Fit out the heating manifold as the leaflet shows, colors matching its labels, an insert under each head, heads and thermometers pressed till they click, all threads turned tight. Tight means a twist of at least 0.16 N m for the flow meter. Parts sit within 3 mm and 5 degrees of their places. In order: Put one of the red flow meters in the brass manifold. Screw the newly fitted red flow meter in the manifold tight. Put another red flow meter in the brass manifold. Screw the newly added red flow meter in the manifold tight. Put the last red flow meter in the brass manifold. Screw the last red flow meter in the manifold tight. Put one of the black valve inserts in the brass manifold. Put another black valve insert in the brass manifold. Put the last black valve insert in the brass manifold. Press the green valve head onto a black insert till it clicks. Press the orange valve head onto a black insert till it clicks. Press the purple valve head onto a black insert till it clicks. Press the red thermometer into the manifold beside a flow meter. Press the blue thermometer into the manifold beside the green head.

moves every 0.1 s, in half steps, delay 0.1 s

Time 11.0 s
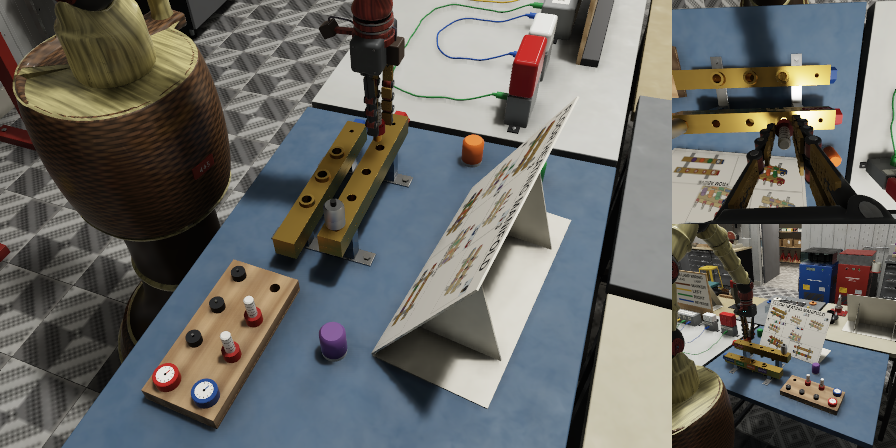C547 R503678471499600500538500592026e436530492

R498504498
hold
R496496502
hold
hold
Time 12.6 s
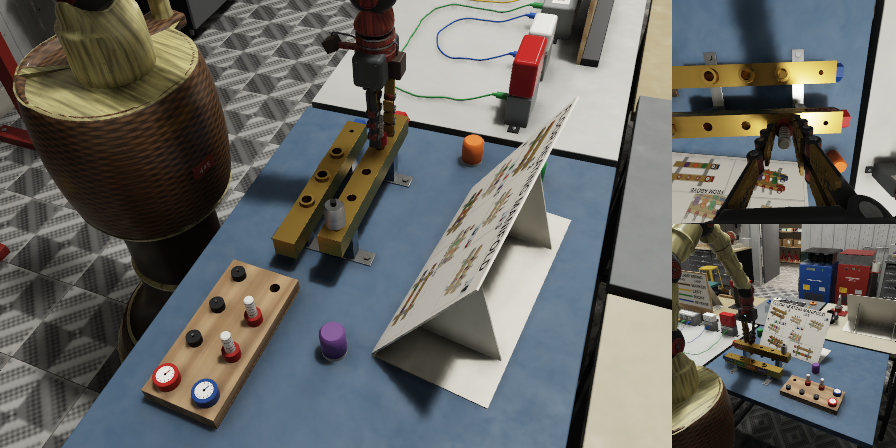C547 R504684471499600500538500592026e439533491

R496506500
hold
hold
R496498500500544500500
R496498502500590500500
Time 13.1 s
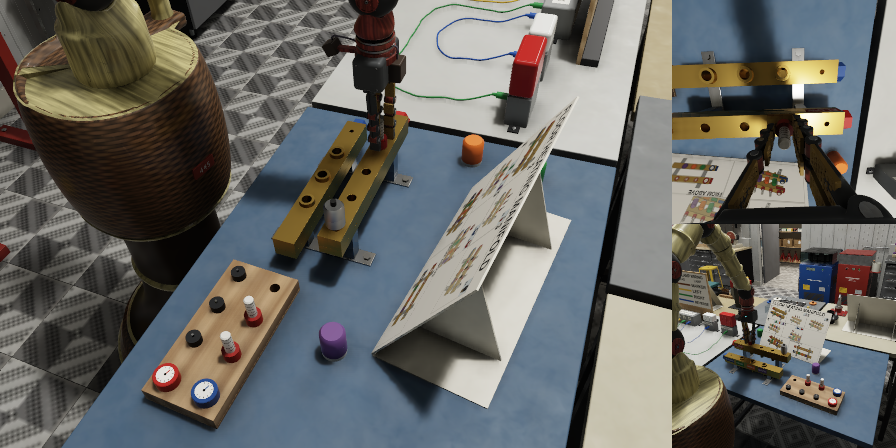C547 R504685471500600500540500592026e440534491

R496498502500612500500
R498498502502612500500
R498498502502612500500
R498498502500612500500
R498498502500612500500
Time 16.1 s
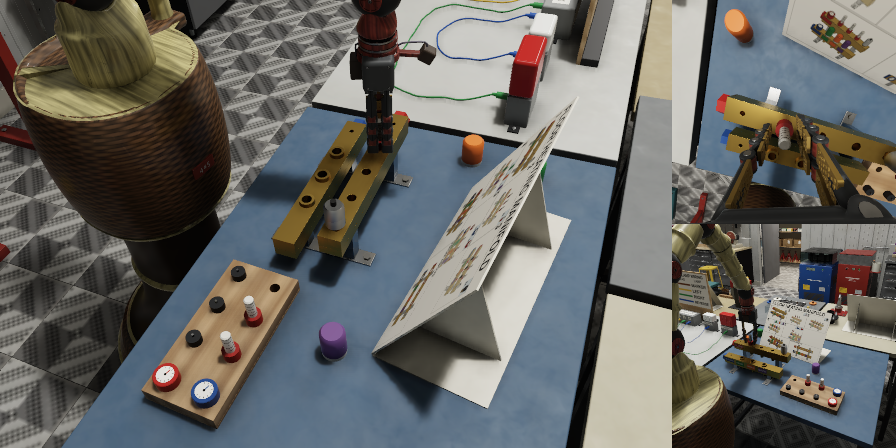C547 R504685471499600500495500400039e440535491

R498498500500422500500
R500498500500394500500
R498498500500386500500
R496498500500384500500
R496496498500384500500
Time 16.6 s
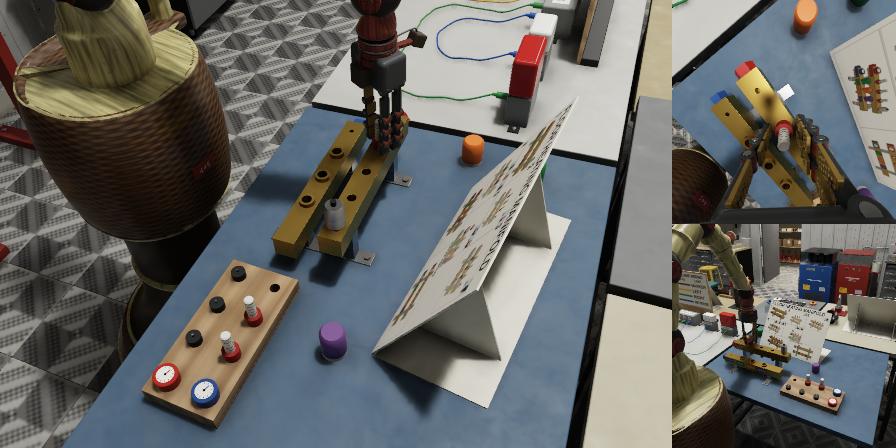C547 R504686471499600500565500424039e440535491

R498496498502384500500
R498496500502384500500
R496496500500384500500
R496496500500384500500
R496496500500384500500
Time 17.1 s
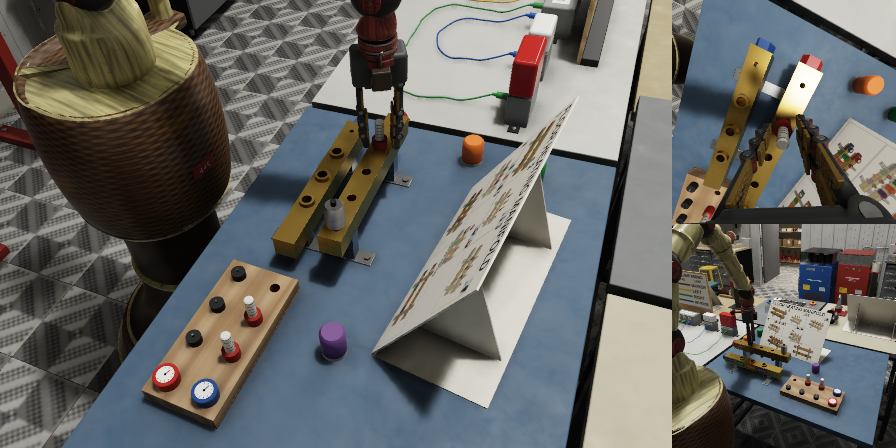C547 R504685471499600500599501517039e440535491

R498498500500384498500
R498498500500384498500
R496496500500384500500
R496496498500384500500
R498496498500384500500
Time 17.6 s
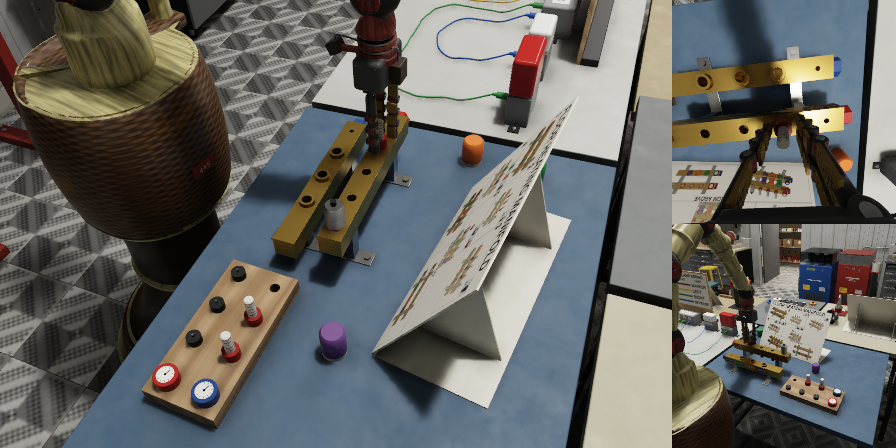C547 R504685471499600500536500593039e440535491

R498496500500384500500
R496496500500382500500
R496496500500382498500
R496498500500384498500
R498498500500384500500
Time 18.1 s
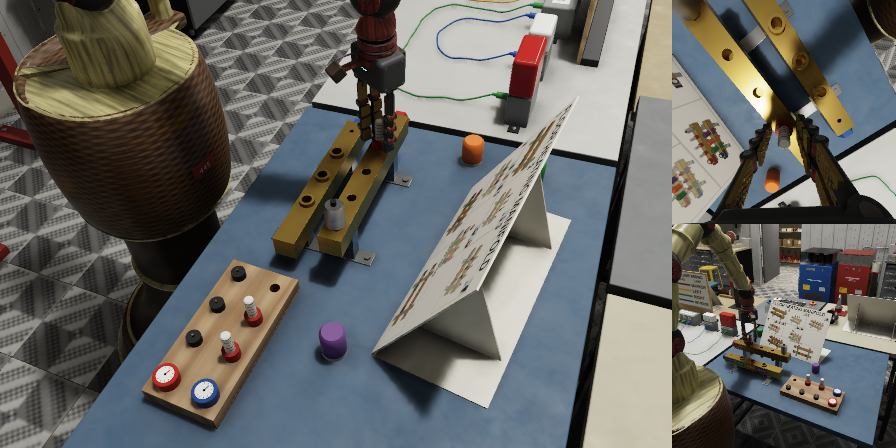C547 R504685471499600501438499578039e440535491

R498498500500384500500
R498496500500384500500
R496496500500384498500
R496496500500384498500
R496496500500384498500
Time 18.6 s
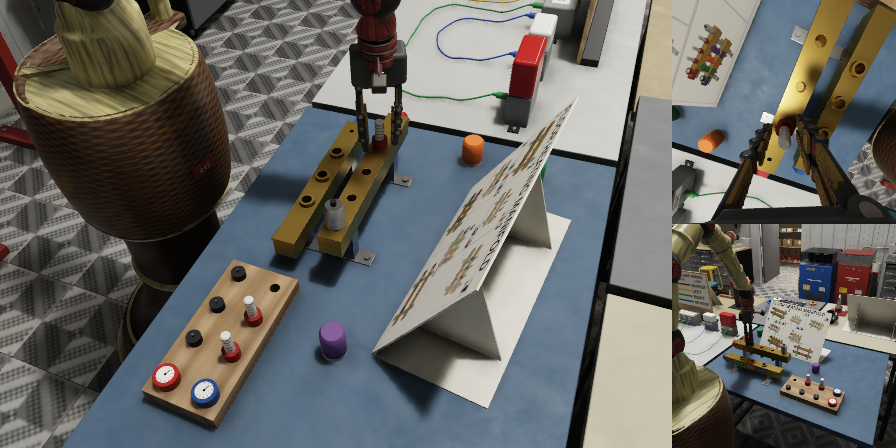C547 R504685471499600501401499487039e440535491

R498496500500384500500
R498496500500386500500
R498498500500416500500
hold
R496496498500492500500
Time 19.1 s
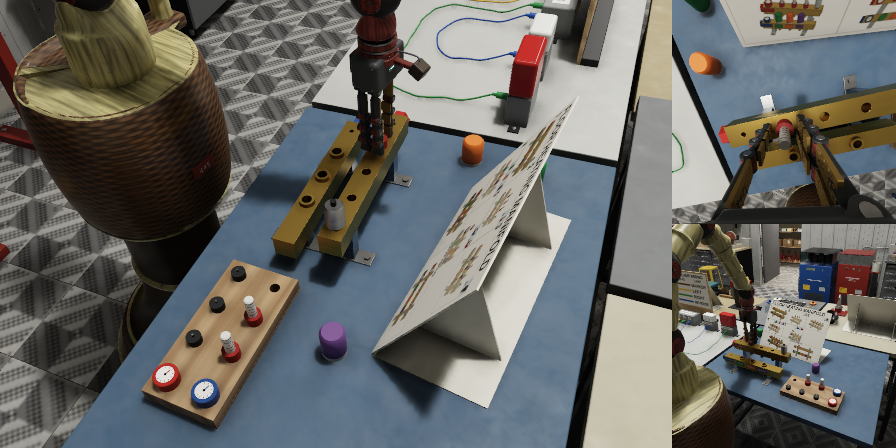C547 R504686471499600500447500415039e440535491

hold
R496496500500500498460
hold
hold
hold
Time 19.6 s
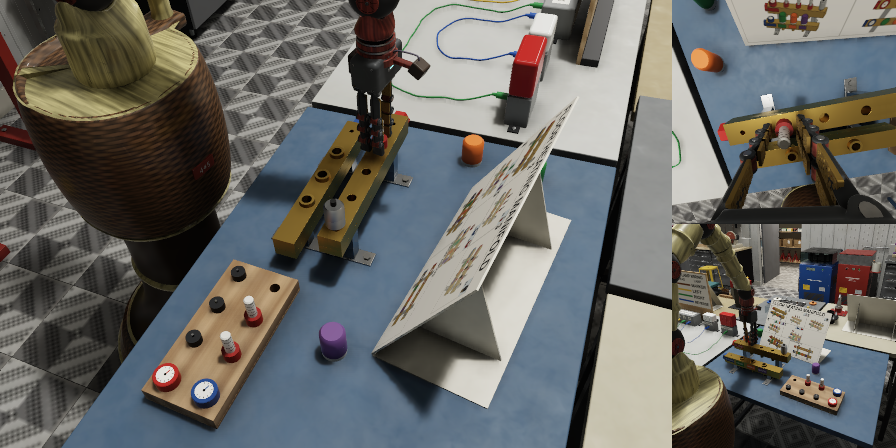C547 R504685471500600500448500415039e440535491

hold
hold
hold
hold
hold
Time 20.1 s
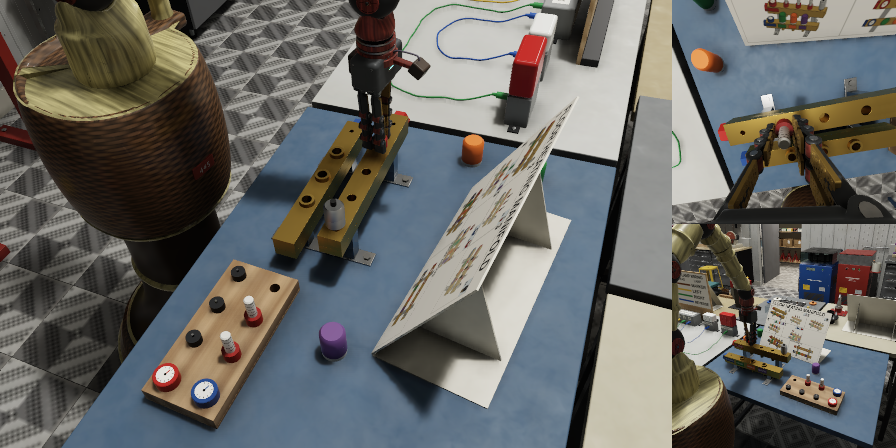C547 R504685471499600500447500415027e440535491

hold
R498496500500502500500
R498496500500532500500
R498496498500576500500
R498496498500606500500
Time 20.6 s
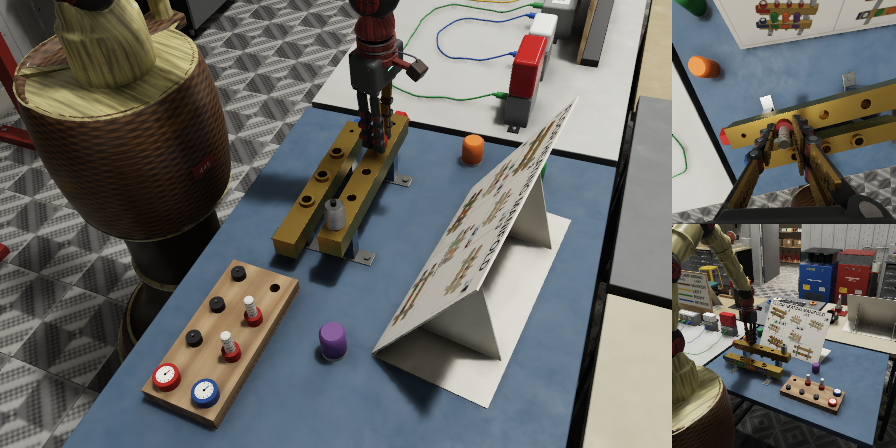C547 R504686471500600500435500424026e440535491

R498496498500616500500
R498496500500616500500
R498496500500616500500
R496496500500616500500
R496496500502616500500
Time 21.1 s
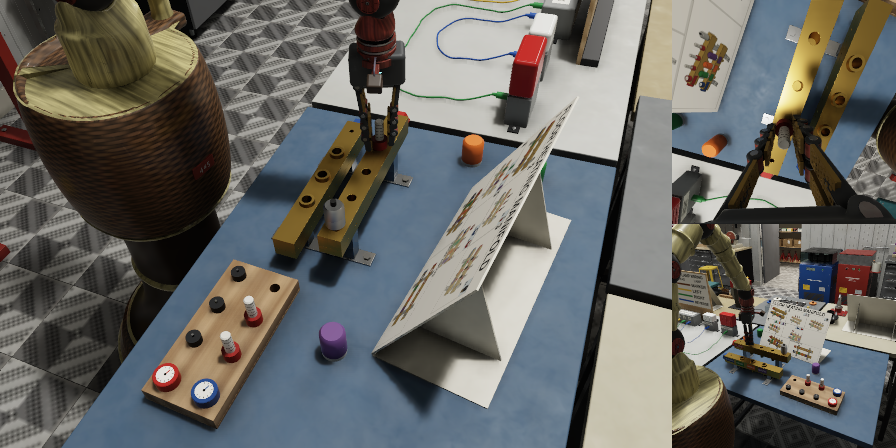C547 R504686471500600500401500515026e440535491

R496496500502616500500
R496496500500616500500
R496496500500616500500
R496496500502618500500
R496496500502618500500
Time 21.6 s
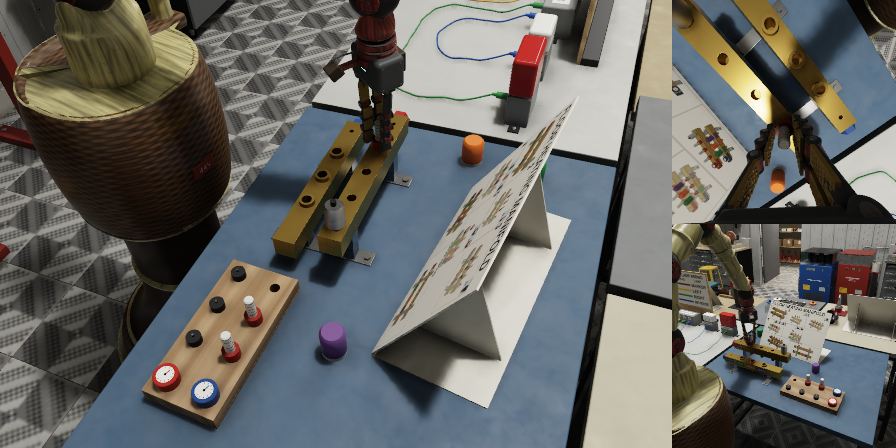C547 R504686471500600500462500592026e440535491

R496496500502616500500
R496496500502616500500
R496496500502616500500
R498496502502616500500
R498496502502616500500
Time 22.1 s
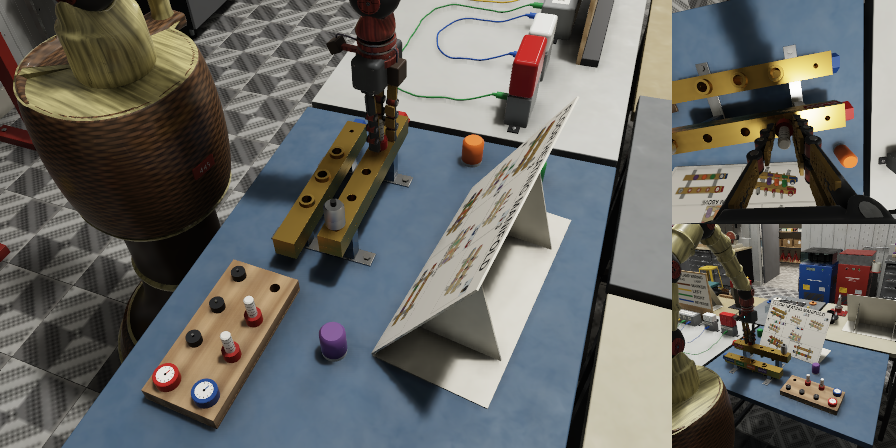C547 R504686471499600500560501580026e440535491

R498496502502616500500
R498496502500618500500
R498496500500618498500
R498496500500616498500
R498496500500616500500
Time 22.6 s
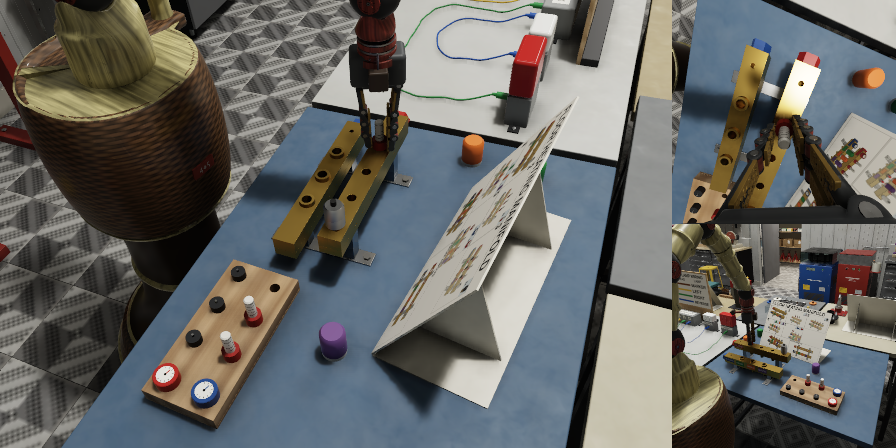C547 R504686471499600500599501490026e440535491

R498496500500616498500
R498496500500616498500
R498496500500616500500
R498496500500616500500
R498496500500616500500
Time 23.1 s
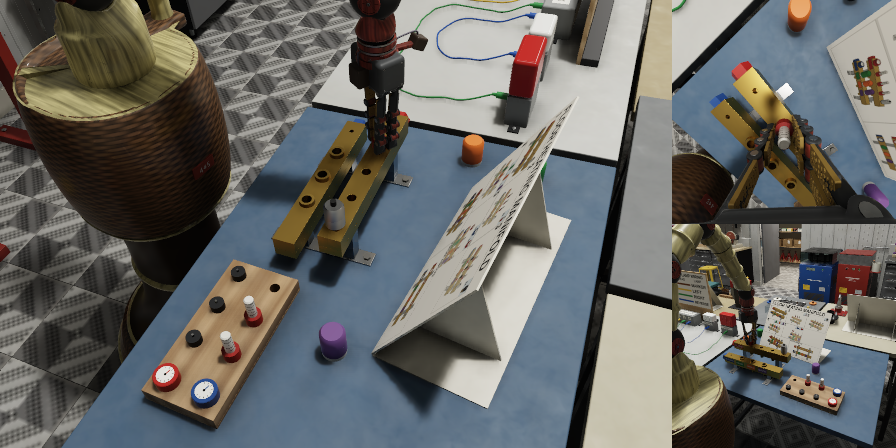C547 R504686471499600500543501410026e440536491

R498496500500584500500
R498496500500540500500
hold
hold
R498496500500500500513
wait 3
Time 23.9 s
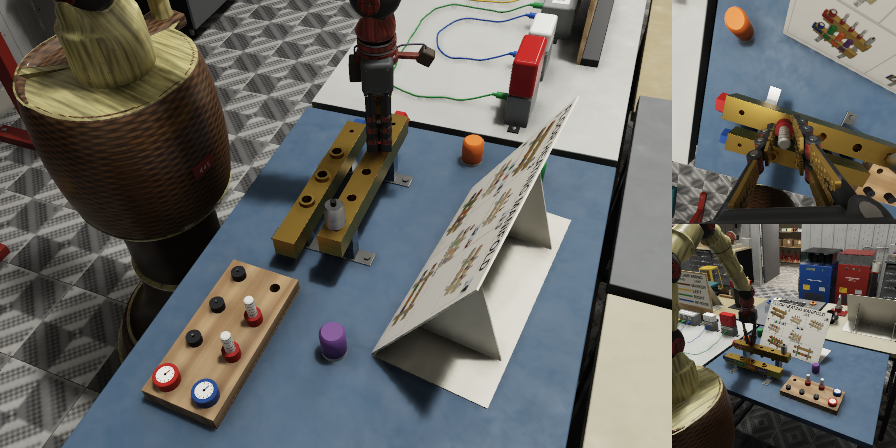C547 R504686471499600501496500400026e440536491

hold
hold
hold
hold
R496496500500498498500
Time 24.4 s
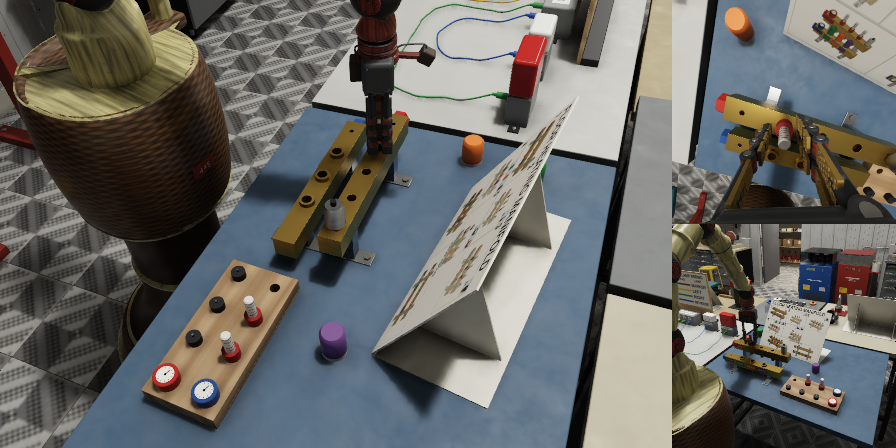C547 R504686471499600501496500400039e440536491

R498496500500466498500
R498498500500422500500
R498498498500394500500
R496498498500386500500
R496496500500384500500
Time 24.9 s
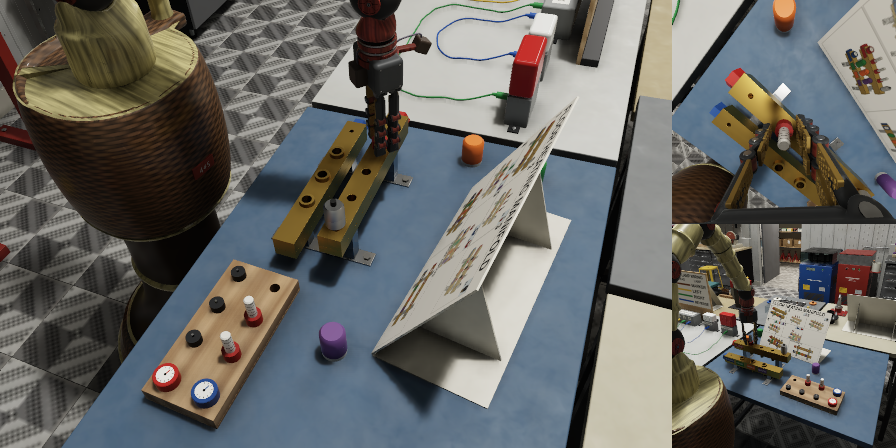C547 R504686471499600501549501413039e440536491

R496496500500384500500
R498496500500384498500
R498496500500384498500
R496496500500384500500
R496496500500384500500
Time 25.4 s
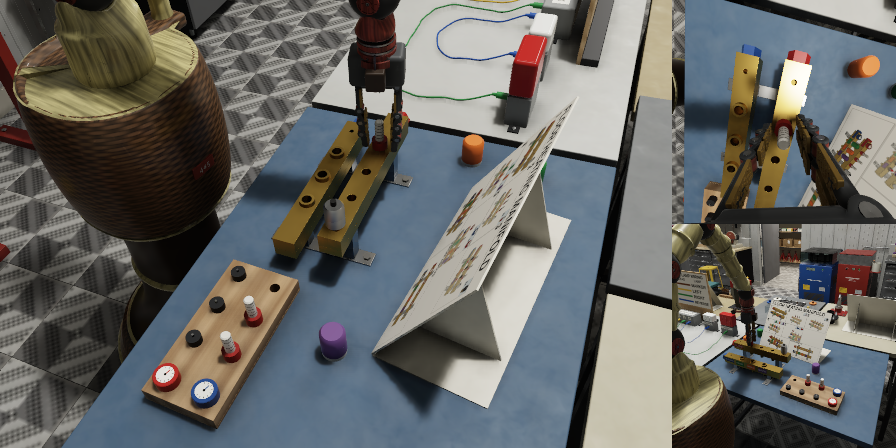C547 R504686471500600500600500497039e440535491

R496498500500384500500
R496498500500384500500
R498498500500384500500
R498496500500384500500
R498496500500384500500
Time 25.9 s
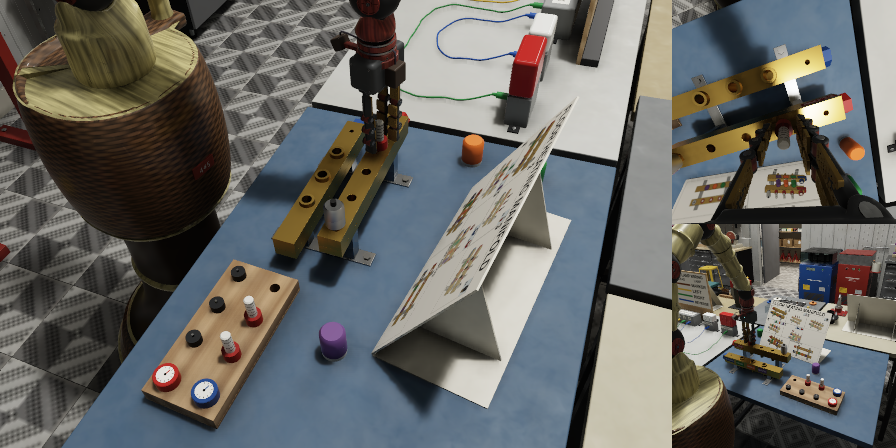C547 R504686471499600500554500584039e440536491

R496496500500384500500
R496498500500386500500
R496498500500386498500
R498496498500384498500
R498496498500384500500
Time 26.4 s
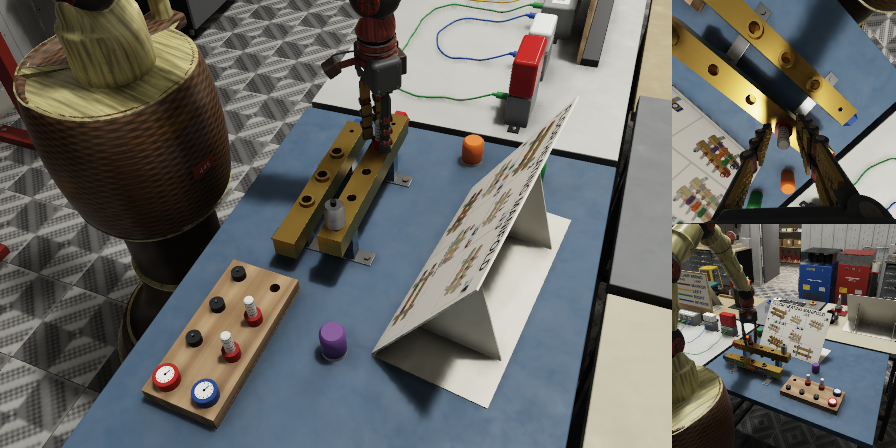C547 R504686471499600500466499594039e440536491

R498496500500384500500
R498498500500384500500
R496496500500384498500
R496496500500384498500
R496496500500384500500
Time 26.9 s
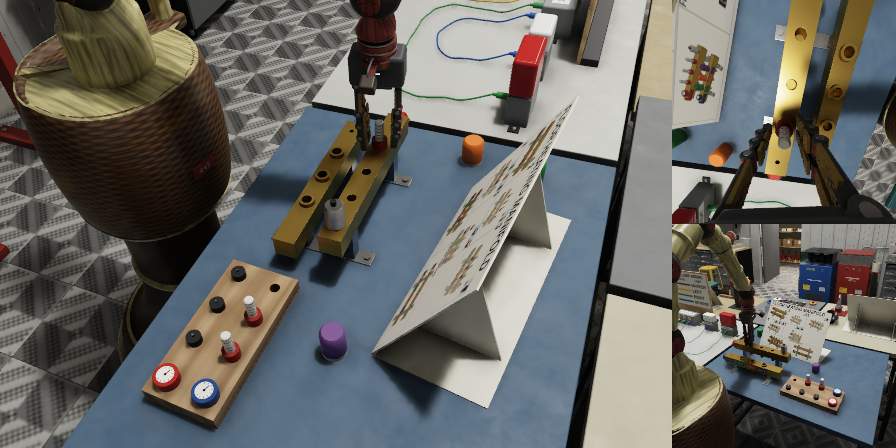C547 R504686471499600501400499509039e440536491

R498498500500384500500
R498498500500384500500
R498496500500386498500
R496496500500418498500
R496496500500462500500
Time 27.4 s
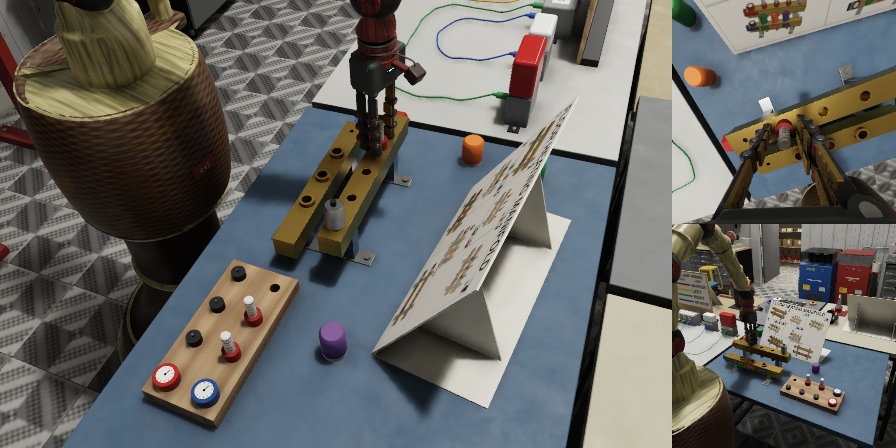C547 R504686471499600500439500420039e440536491

R496496500500490500500
hold
hold
R498498500500502500460
hold
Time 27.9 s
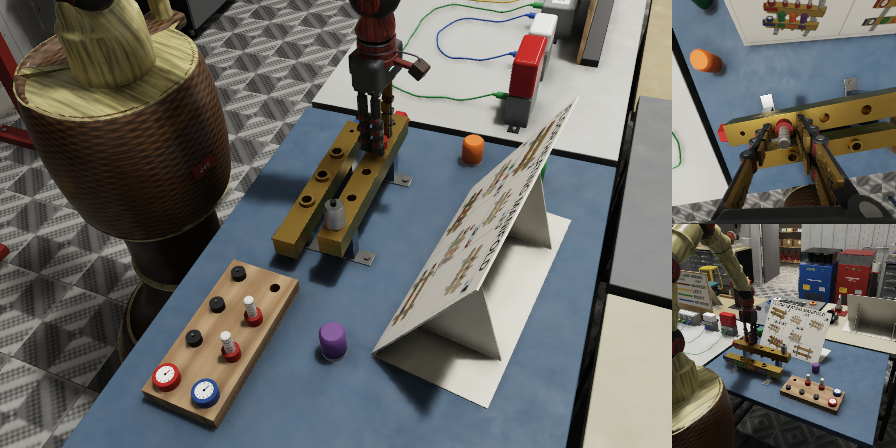C547 R504686471499600500447500415039e440536491

hold
hold
hold
hold
R496496500
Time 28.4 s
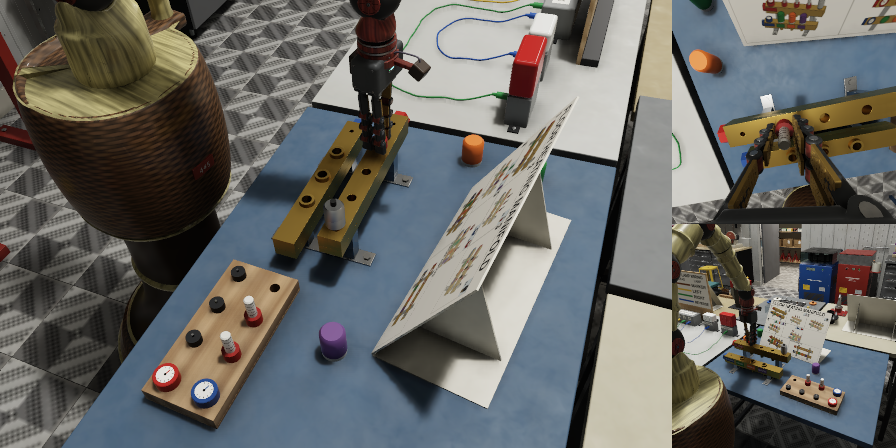C547 R504686471499600500446500416027e440536491

hold
hold
R496496500500532500500
R496496500500578500500
R496496500500608500500
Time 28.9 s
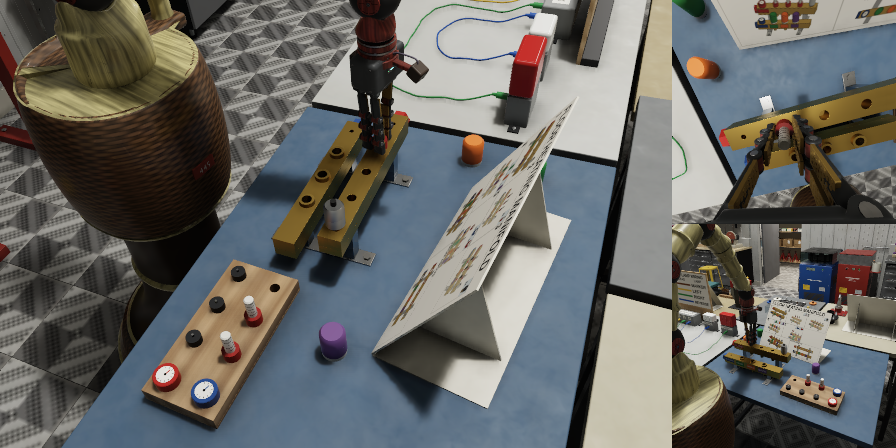C547 R504686471499600500434500425026e440536491

R496496500500614500500
R496496500500616500500
R496496500500616500500
R496496500500616500500
R496496500500616500500
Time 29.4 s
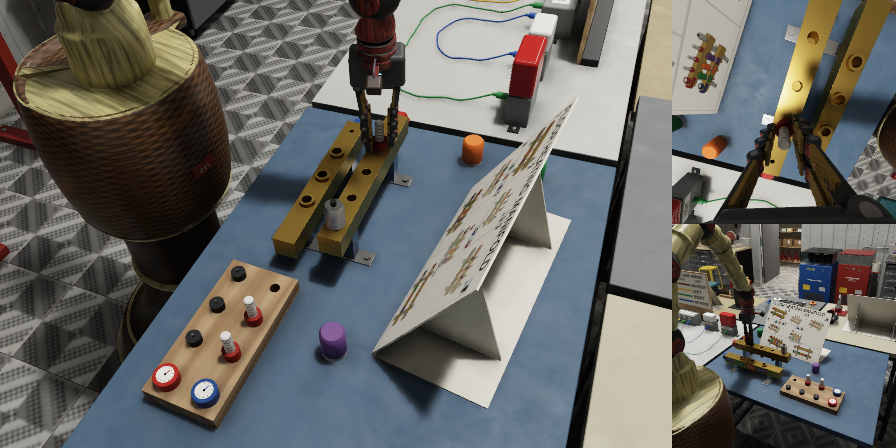C547 R504686471499600500401499516026e440536491

R498496500500616500500
R498496500500616500500
R498496500500616500500
R498496500500616500500
R498496500500616500500
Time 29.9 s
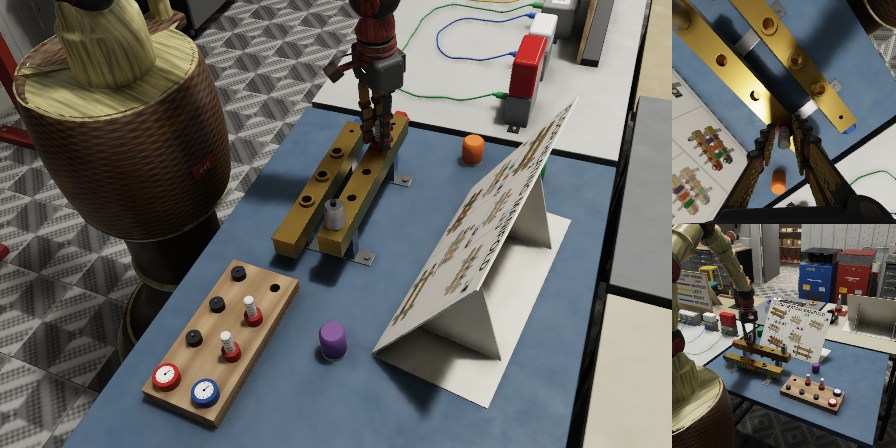C547 R504686471499600500463500593026e440536491

R498496500502616500500
R498496500502616500500
R498496500500616500500
R498496500500618500500
R498496500500618500500
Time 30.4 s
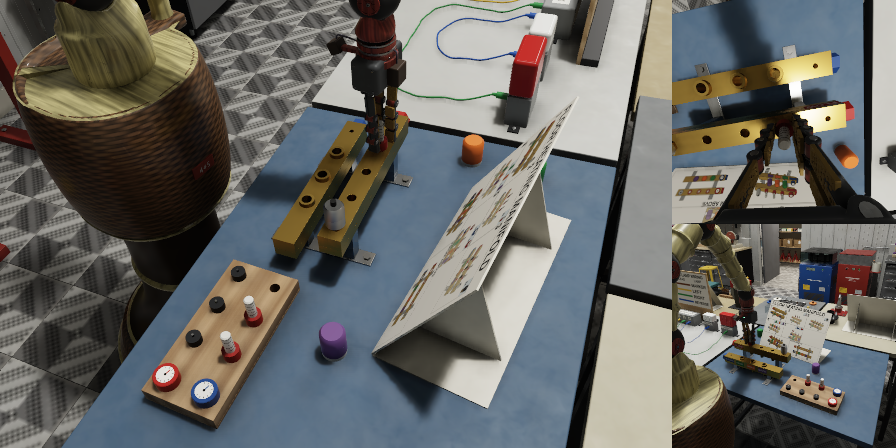C547 R504686471499600500552500586026e440536491

R498496500500616500500
R498496500500616500500
R498496500500616500500
R498496500500616500500
R498496500500616500500
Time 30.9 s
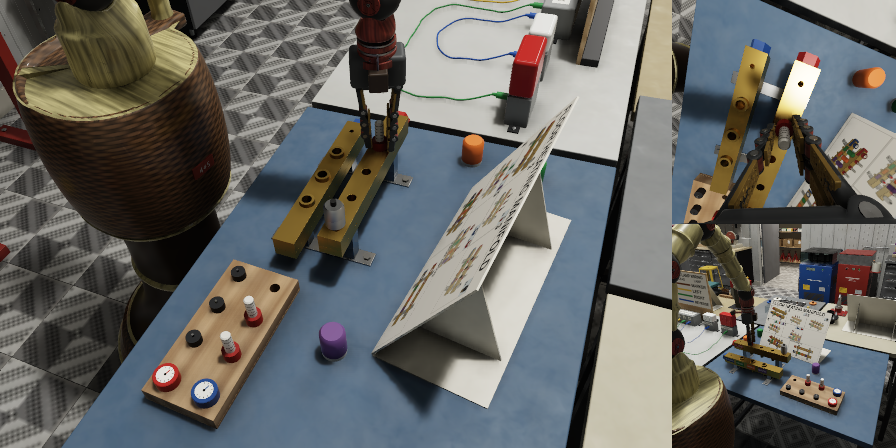C547 R504686471499600500599501489026e440536491

R498496500500616500500
R498496500500616500500
R498496500500616500500
R498496500500616500500
R498496500500616500500
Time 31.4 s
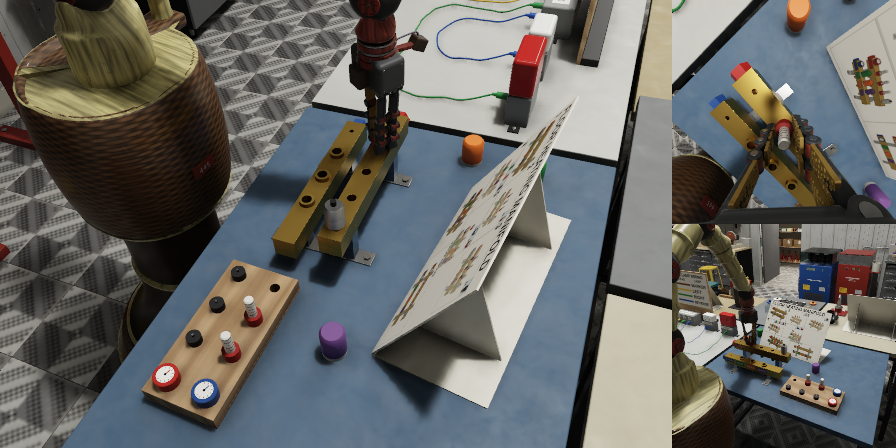C547 R504686471499600500542501409026e440536491

R498496500500584500500
R498496500500540500500
hold
hold
R496496500500498500513
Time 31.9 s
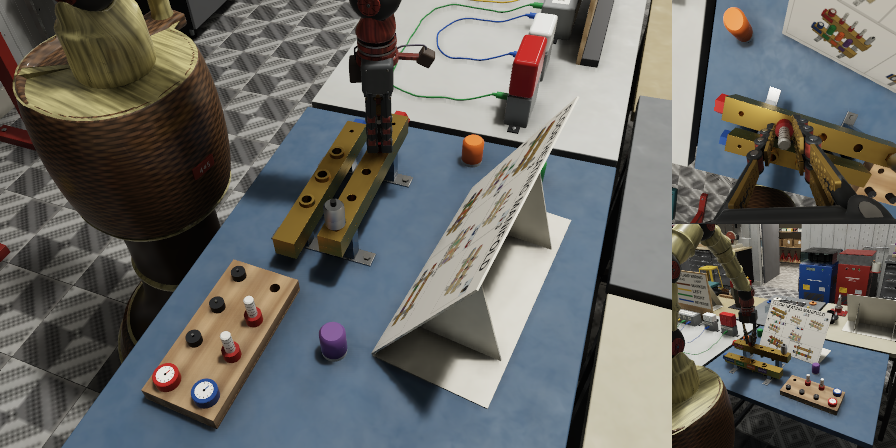C547 R504686471499600500495500400026e440536491

hold
hold
hold
hold
hold
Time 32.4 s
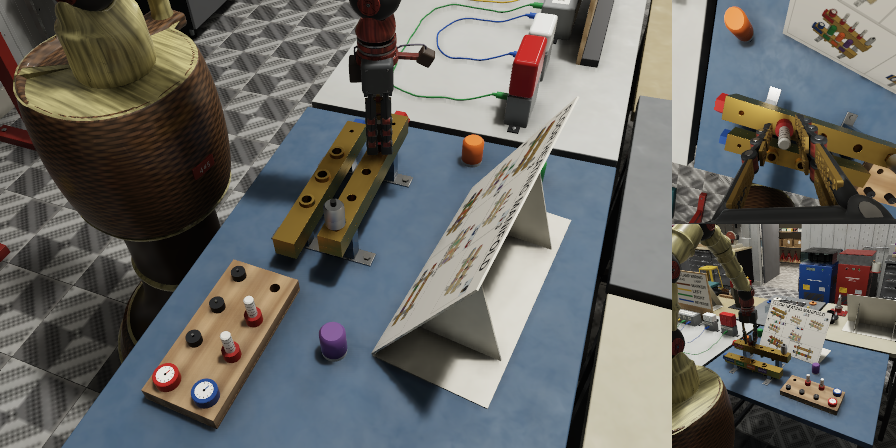C547 R504686471499600500495500400039e440536491

hold
R498496500500468500500
R498496500500424500500
R498496500500392498500
R498498500500384498500
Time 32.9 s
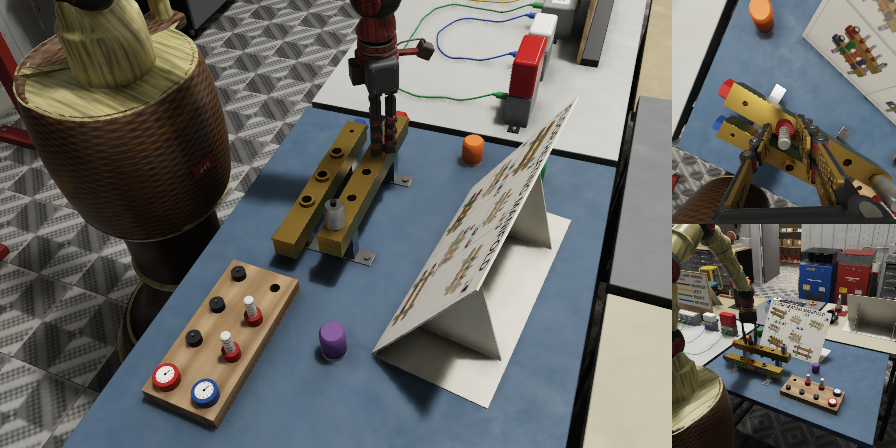C547 R504686471499600500529500404039e440536491

R496498498500384500500
R496496498500384500500
R498496500500384500500
R498496500500384500500
R496496500500384500500
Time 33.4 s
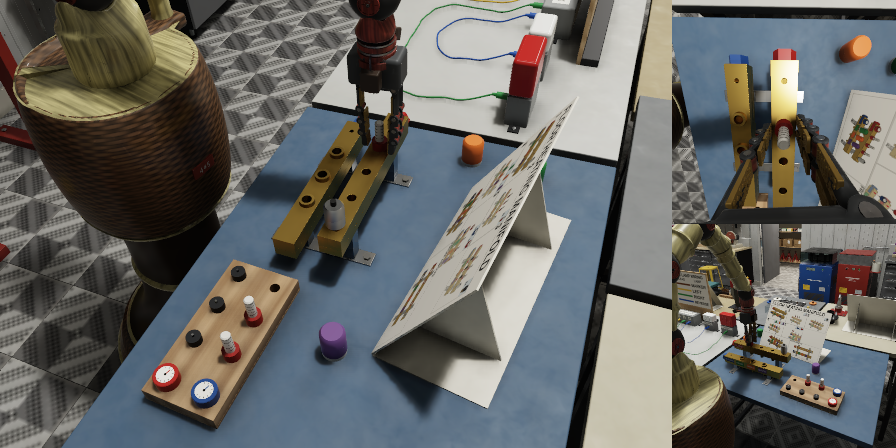C547 R504686471499600500597501476039e440536491

R496496500500384500500
R496496500500384500500
R498498500500384500500
R498498498500384500500
R498496500500384500500
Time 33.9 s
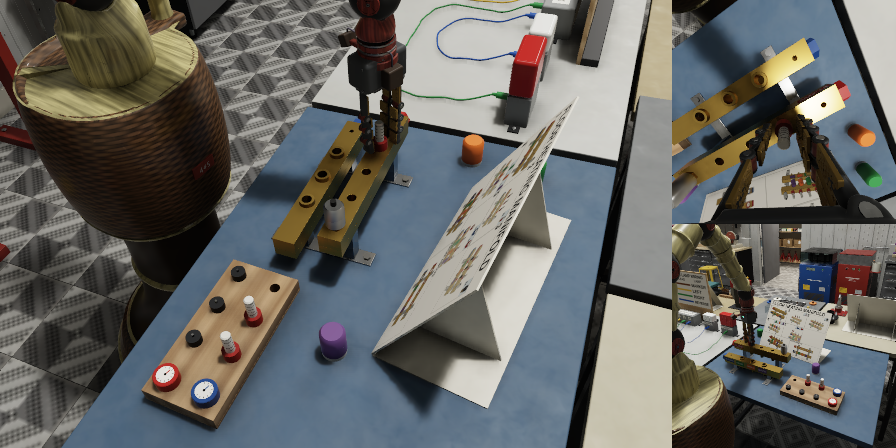C547 R504686471499600500571500571039e440536491

R498496500500384500500
R498496500500384500500
R496498500500384500500
R496496500500384498500
R498496500500384498500
